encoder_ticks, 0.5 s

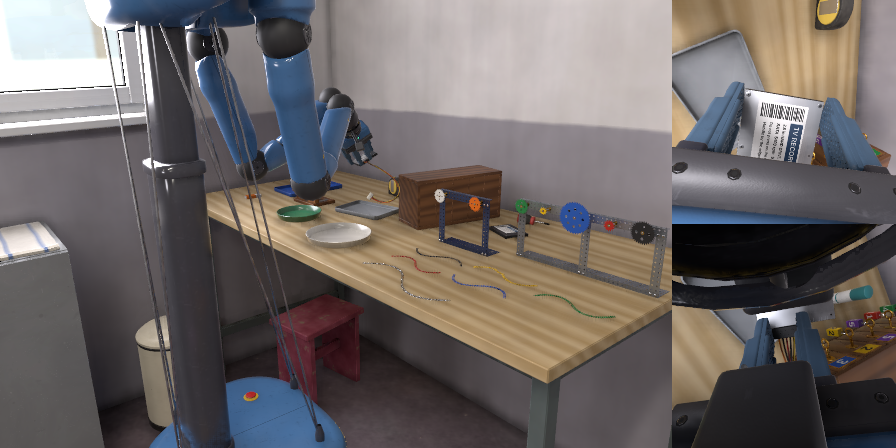R joints -39 13 113 -8 -87 -41, 518 95 996, 57 29 -77, 82 -30 49, 23. L joints -9 10 120 -10 -98 -101, 564 180 993, 54 9 -84, 82 -30 49, 69. Torso joints 691. Base. Camera -526 -1301 1301, 53 80 -29, 83 -56 -3
1609,2197,3336,1962,1056,1581,23,1946,2163,3412,1931,933,894,69,691,0,0,2048

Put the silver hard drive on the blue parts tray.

1612,2191,3350,1959,1046,1577,12,1946,2164,3416,1944,925,897,55,691,0,0,2048
